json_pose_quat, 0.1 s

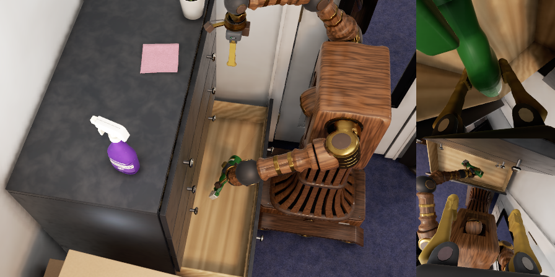R 432 8 858, 0 0 -100, 0 -100 0, 100. L 414 91 137, 17 -56 -81, 86 -33 40, 50. Camera 328 1025 2047, 10 -49 -87, -99 -17 -1
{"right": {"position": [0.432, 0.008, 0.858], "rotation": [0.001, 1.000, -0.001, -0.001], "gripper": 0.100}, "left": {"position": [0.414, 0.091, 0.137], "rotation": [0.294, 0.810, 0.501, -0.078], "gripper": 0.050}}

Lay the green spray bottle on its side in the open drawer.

{"right": {"position": [0.432, 0.008, 0.846]}, "left": {"position": [0.415, 0.092, 0.123], "rotation": [0.294, 0.810, 0.501, -0.076], "gripper": 0.043}}
